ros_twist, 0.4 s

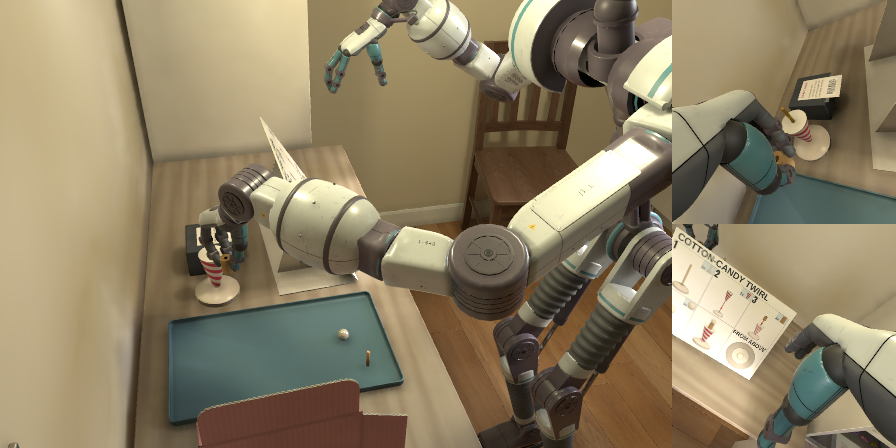R 389 -568 1105, 0 0 -100, 100 0 0, 119, tips 21 -14 152, 30 130 154, 6 130 155. L 832 -107 946, 0 0 -100, -54 84 0, 13, tips 21 -38 153, 33 -67 154, 9 -75 154. Base. Camera 915 956 1759, -24 -79 -57, -96 29 0

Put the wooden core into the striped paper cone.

right_twist: {linear: {x: 0.000, y: 0.000, z: 0.000}, angular: {x: 0.00, y: 0.00, z: 0.00}}
right_gripper: {position: 0.119}
right_thumb: {thumb_x: 0.000, thumb_y: 0.000, thumb_z: 0.000}
right_index: {index_x: 0.000, index_y: 0.000, index_z: 0.000}
right_middle: {middle_x: 0.000, middle_y: 0.000, middle_z: 0.000}
left_twist: {linear: {x: 0.040, y: -0.163, z: 0.098}, angular: {x: 0.00, y: 0.01, z: -0.09}}
left_gripper: {position: 0.000}
left_thumb: {thumb_x: 0.000, thumb_y: 0.000, thumb_z: 0.000}
left_index: {index_x: 0.000, index_y: 0.000, index_z: 0.000}
left_middle: {middle_x: 0.000, middle_y: 0.002, middle_z: -0.001}
cmd_vel: {linear: {x: 0.000, y: 0.000}, angular: {z: 0.000}}
